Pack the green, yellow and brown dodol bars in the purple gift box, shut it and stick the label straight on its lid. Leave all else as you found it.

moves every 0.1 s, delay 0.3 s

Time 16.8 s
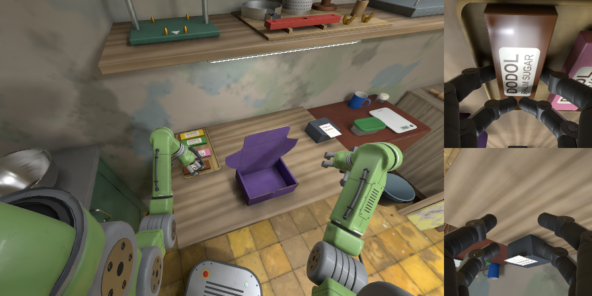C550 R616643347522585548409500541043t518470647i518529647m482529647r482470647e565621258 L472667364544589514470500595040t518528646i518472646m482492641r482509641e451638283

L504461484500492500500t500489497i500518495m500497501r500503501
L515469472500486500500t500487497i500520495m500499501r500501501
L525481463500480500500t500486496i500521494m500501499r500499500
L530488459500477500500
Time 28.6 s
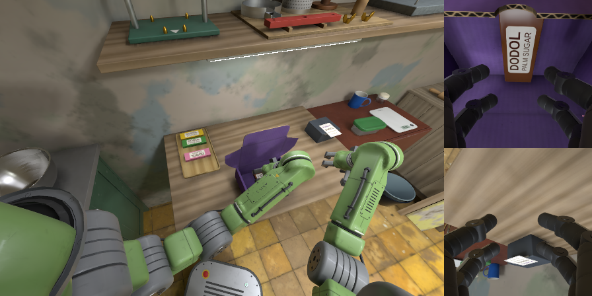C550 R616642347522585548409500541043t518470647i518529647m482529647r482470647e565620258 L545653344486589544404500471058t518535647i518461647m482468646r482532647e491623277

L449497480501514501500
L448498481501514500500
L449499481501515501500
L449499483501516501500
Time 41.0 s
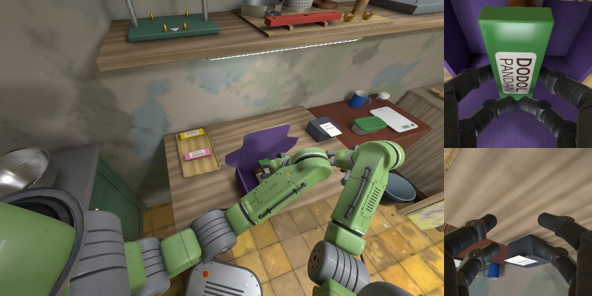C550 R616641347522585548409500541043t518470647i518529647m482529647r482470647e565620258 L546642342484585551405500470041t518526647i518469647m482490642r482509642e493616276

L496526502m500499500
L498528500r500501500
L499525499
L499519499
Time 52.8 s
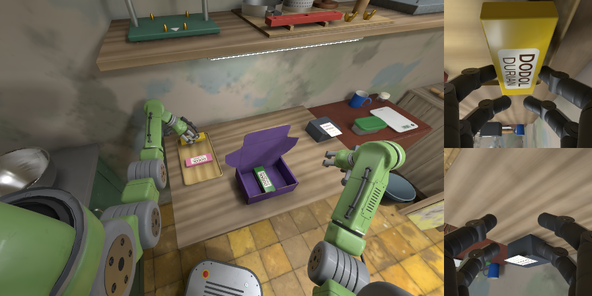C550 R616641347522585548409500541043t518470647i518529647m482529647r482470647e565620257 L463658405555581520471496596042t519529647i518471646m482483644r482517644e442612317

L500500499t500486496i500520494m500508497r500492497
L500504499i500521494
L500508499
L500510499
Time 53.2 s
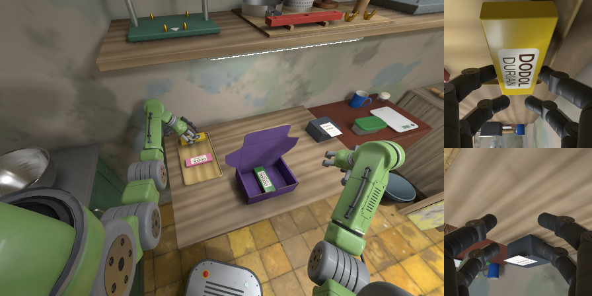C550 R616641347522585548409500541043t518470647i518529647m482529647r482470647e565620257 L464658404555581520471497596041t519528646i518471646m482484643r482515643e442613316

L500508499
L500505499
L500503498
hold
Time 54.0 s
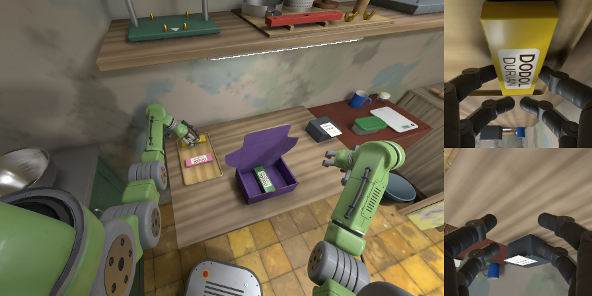C550 R616641347522585548409500541043t518470647i518529647m482529647r482470647e565620257 L464664404555581520471497596041t519528646i518472646m482489641r482510641e442614316

Lt500501500i500499500m500499500r500501500
L500502498t500501500i500499500m500498500r500502500
L501503498499500500500t500502500i500498500m500497500r500503500
L501502498t500502500i500498500m500497500r500503500
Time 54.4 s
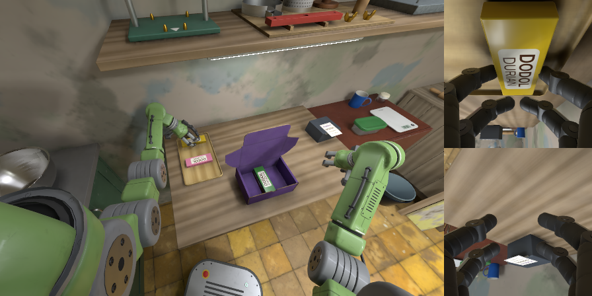C550 R616641347522585548409500541043t518470647i518529647m482529647r482470647e565620257 L464664404556581518471499596042t519529646i518471646m482489641r482510641e442613317

Lt500505500i500495500m500491502r500509502
L500500499t500505500i500493500m500485504r500516504
Lt500503500i500492500m500484504r500516504
Lt500499500m500488503r500513503
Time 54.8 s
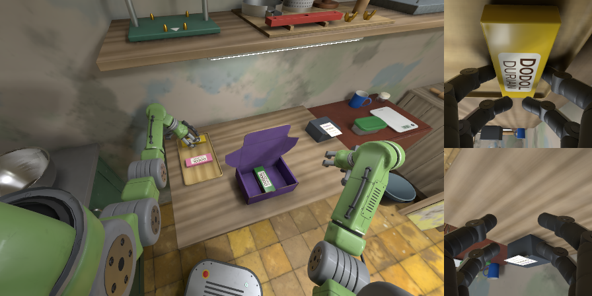C550 R616641347522585548409500541043t518470647i518529647m482529647r482470647e565620257 L464665404556581517471500596046t519532647i518470646m482486641r482513641e442613317

Lt500497500i500501501m500500502r500500502
Lt500492500i500510501m500503501r500497501
Lt500488500i500512501
Lt500495500i500512500m500505500r500495500
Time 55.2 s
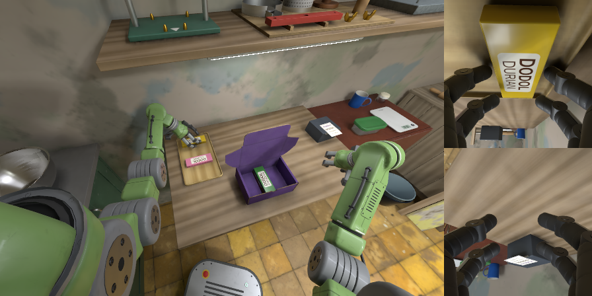C550 R616641347522585548409500541043t518470647i518529647m482529647r482470647e565620257 L464665404556581517471500596055t519535647i518464646m482470646r482530646e442612317

Lt500499499i500503499m500504499r500496499
Lt500495497i500510496m500510497r500490497
Lt500489497i500517495m500515495r500485495
Lt500488497i500518495m500514495r500486495
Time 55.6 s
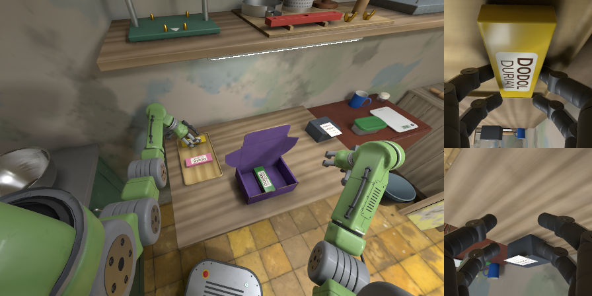C550 R616641347522585548409500541043t518470647i518529647m482529647r482470647e565620258 L464665404556581517471500596043t519528647i518469648m482475646r482525646e442612318

Lt500487497i500519496m500511497r500489497
Lt500486497i500520495m500507499r500493499
hold
Lm500502500r500498500
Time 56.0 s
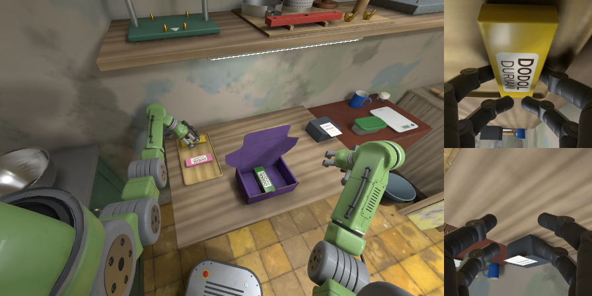C550 R616641347522585548409500541043t518470647i518529647m482529647r482470647e565620257 L464665404556581517471500596041t519527646i518470646m482490642r482510642e442612317

hold
L500498499
L498488498
L497475496500499500500t500490497i500516497m500498501r500502501
L498463489501495500500t500491497i500514497m500496501r500504501
L501460478500490500500t500493498i500512498m500494502r500506502
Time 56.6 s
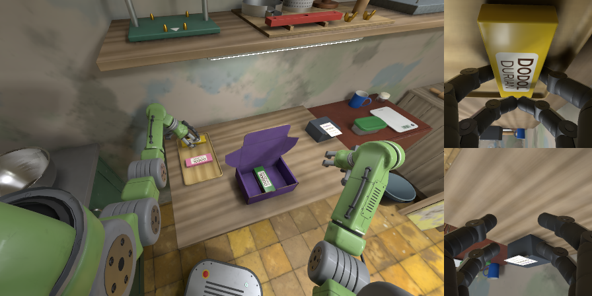C550 R616641347522585548409500541043t518470647i518529647m482529647r482470647e565620257 L464665404556581517471500596040t519527647i518470646m482493642r482507642e442612317

L508470464500482500500t500491498i500514497m500497501r500503501
L516482453500475499500t500489497i500517496m500502499r500498499e517534442
L520488448500472499500t500487496i500520495m500506498r500494498e519534437
L520489448499472499500t500486495m500506497r500494497
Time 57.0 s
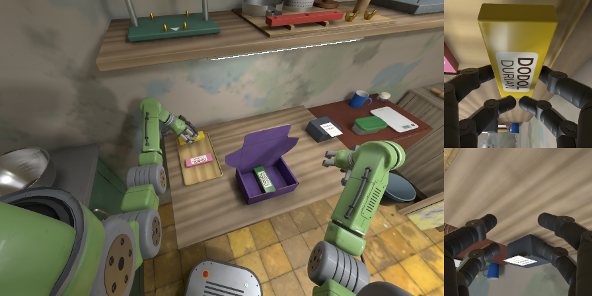C550 R616641347522585548409500541043t518470647i518529647m482529647r482470647e565620257 L463652399554581522463499593041t519527647i518470647m482490643r482510643e443614310

L520490449499472499500
L520491449499472499500t500486496m500502499r500498499
L519492449500473499500i500521494
L519493448500474500500
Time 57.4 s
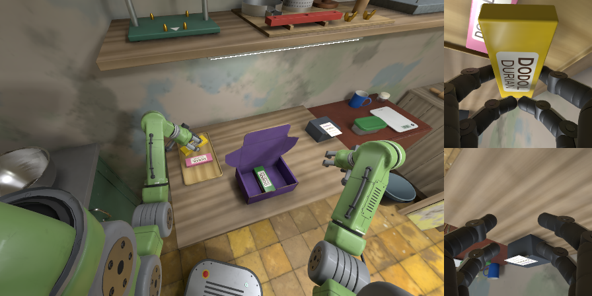C550 R616640347522585548409500541043t518470647i518529647m482529647r482470647e565620258 L469645380541581542430499571041t519527646i518470647m482493642r482507642e450627284

L520494448499478500500
L520496448499482499500
L521498449500485499500
L522499450500486500500
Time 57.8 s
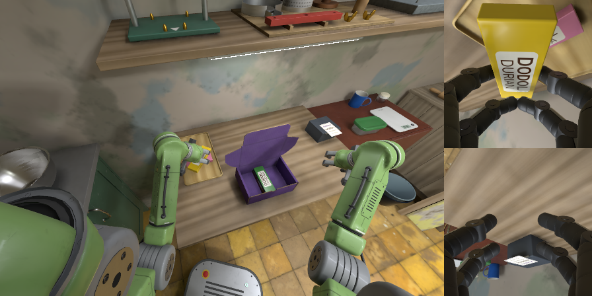C550 R616641347522585548409500541043t518470647i518529647m482529647r482470647e565620258 L477642359521581555407499537040t519527646i518470647m482493641r482507641e454631259

L529500456499486500500e483496495
L538500464499486499500e495497513
L547501480499486499500
L553501494500487500500
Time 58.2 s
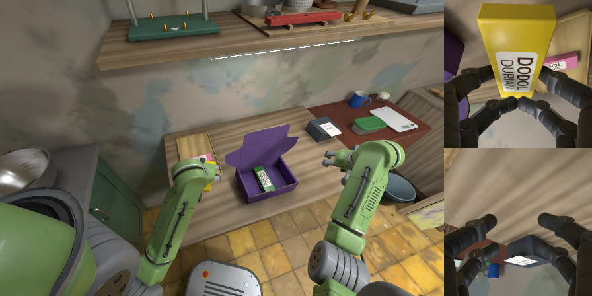C550 R616641348522585548409500541043t518470647i518529647m482529647r482470647e565620258 L486640337507581559401499513040t519527646i518470647m482493641r482507641e447630244

L555500505500489500500
L554499511500490500500
L552500514499491499500
L552500516500491499500
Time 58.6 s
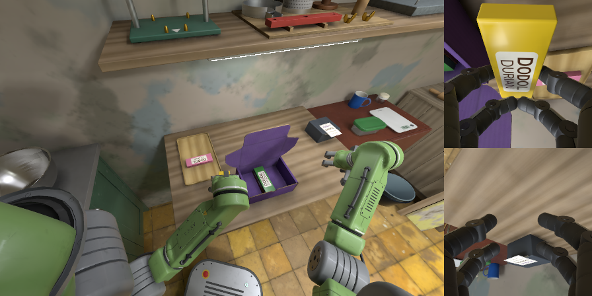C550 R616641348522585548409500541043t518470647i518529647m482529647r482470647e565620258 L505642328495581559400499492040t519527646i518470647m482493641r482507641e452629253

L550500519500493499500
L548500521500495499500
L540500519500497499500
L530500515
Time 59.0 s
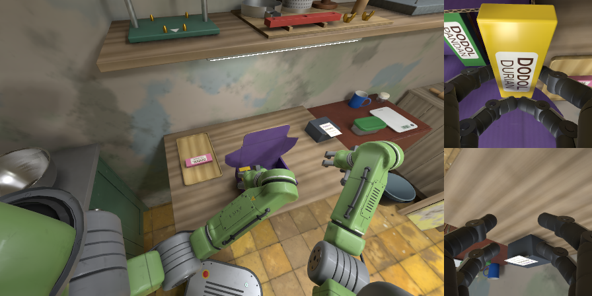C550 R616641348522585548409500541043t518470647i518529647m482529647r482470647e565620258 L527642334485581557403499476040t519527646i518470647m482493641r482507641e474623265

L516500508500500498500
hold
hold
hold
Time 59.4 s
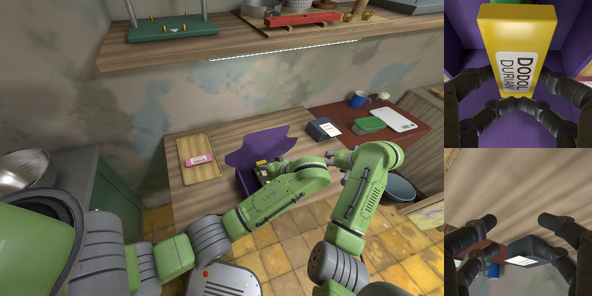C550 R616642347522585548409500541043t518470647i518529647m482529647r482470647e564620257 L544642342481581556405499470040t519527646i518470647m482493641r482507641e491616273

L499499500
hold
hold
L498500500
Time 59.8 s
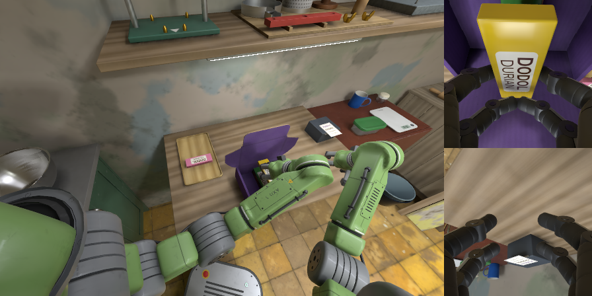C550 R616641347522585548409500541043t518470647i518529647m482529647r482470647e565620258 L546642343482581556405500470040t519527646i518470647m482493641r482507641e492616274

L498499500
hold
hold
hold
